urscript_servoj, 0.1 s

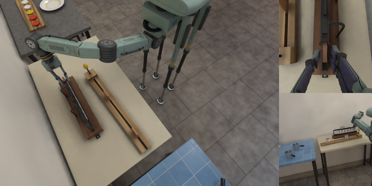R joints -1 111 100 61 -93 -111 49, 802 -214 113, 11 44 -89, 97 -24 0, 27. Torso joints 600. Base. Camera 839 435 864, -33 -30 -90, -67 74 0
servoj([-0.0123, 1.9447, 1.7409, 1.0708, -1.6309, -1.9364, 0.8492])
rq_move(199)
set_torso([0.600])
set_base([0.000, 0.000, 0.0000])

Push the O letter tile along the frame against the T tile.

servoj([0.0159, 1.9776, 1.7158, 1.0577, -1.6198, -1.9586, 0.9244])
rq_move(157)
